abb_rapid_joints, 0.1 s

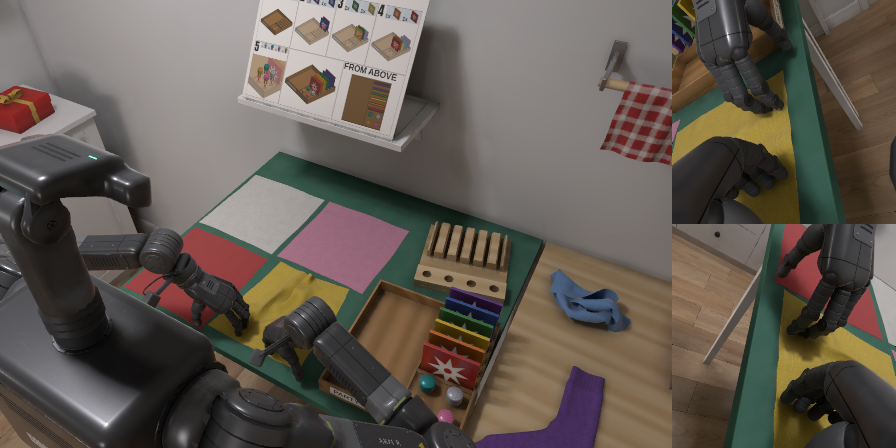R joints 44 39 -65 129 51 -72 7, 309 -47 21, -3 -9 -100, 35 93 -9, 80, tips 15 -1 125, 21 94 126, 4 94 125, -13 94 122, -27 94 107. L joints 39 56 -58 131 62 -64 -6, 312 134 22, -3 9 -100, -34 94 9, 80, tips 15 1 125, 21 -95 125, 4 -94 125, -13 -94 121, -28 -96 107. Torso joints 262. Base. Camera -153 -475 956, 63 40 -67, 51 -86 -3
T_ROB_R: MoveAbsJ [43.9,39.4,-64.7,128.7,51.1,-72.5,6.6], vmax, fine, tool0;
T_ROB_R: g_MoveTo 80.1;
T_ROB_R: Set_thumb [15.0,-0.9,124.7];
T_ROB_R: Set_index [21.0,94.0,125.5];
T_ROB_R: Set_middle [3.8,94.5,125.3];
T_ROB_R: Set_ring [-12.8,94.5,121.8];
T_ROB_R: Set_little [-27.4,93.9,107.5];
T_ROB_L: MoveAbsJ [39.1,56.1,-57.7,131.0,61.7,-64.1,-6.1], vmax, fine, tool0;
T_ROB_L: g_MoveTo 80.0;
T_ROB_L: Set_thumb [15.0,0.6,124.6];
T_ROB_L: Set_index [21.3,-94.5,125.4];
T_ROB_L: Set_middle [3.6,-94.3,125.1];
T_ROB_L: Set_ring [-12.6,-94.5,121.5];
T_ROB_L: Set_little [-28.1,-95.7,106.6];
Set_torso [262.4];
Set_base [0.0,0.0,0.0];

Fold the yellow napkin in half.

T_ROB_R: MoveAbsJ [43.6,39.2,-64.9,128.1,50.6,-72.0,6.3], vmax, fine, tool0;
T_ROB_R: g_MoveTo 80.4;
T_ROB_R: Set_thumb [15.0,-1.0,124.7];
T_ROB_R: Set_index [20.9,94.1,125.5];
T_ROB_R: Set_middle [3.9,94.8,125.3];
T_ROB_R: Set_ring [-12.8,94.8,121.8];
T_ROB_R: Set_little [-27.6,95.4,106.8];
T_ROB_L: MoveAbsJ [38.7,55.9,-58.0,130.7,61.1,-63.7,-6.3], vmax, fine, tool0;
T_ROB_L: g_MoveTo 79.9;
T_ROB_L: Set_thumb [15.1,0.5,124.6];
T_ROB_L: Set_index [21.2,-94.4,125.4];
T_ROB_L: Set_middle [3.6,-93.9,125.1];
T_ROB_L: Set_ring [-12.5,-94.1,121.4];
T_ROB_L: Set_little [-28.0,-96.1,107.2];
Set_base [0.0,0.1,0.0];
